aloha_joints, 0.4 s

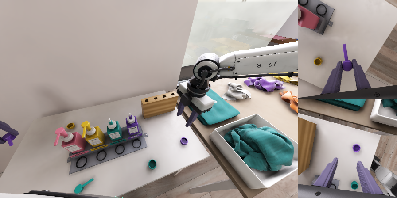R joints 117 30 -120 107 -72 69 127, 430 -130 197, 0 0 -100, -86 -50 0, 54. L joints 100 107 -95 101 88 -95 55, 274 595 197, 1 0 -100, -87 49 0, 28. Torso joints 397. Base. Camera 151 8 588, 71 7 -70, 10 -100 0
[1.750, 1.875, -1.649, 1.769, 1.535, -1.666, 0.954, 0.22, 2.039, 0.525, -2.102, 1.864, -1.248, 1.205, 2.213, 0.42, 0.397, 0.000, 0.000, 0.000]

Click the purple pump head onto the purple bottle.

[1.837, 1.757, -1.558, 1.951, 1.627, -1.840, 1.148, 0.14, 2.039, 0.525, -2.103, 1.865, -1.250, 1.204, 2.214, 0.42, 0.397, 0.000, 0.000, 0.000]
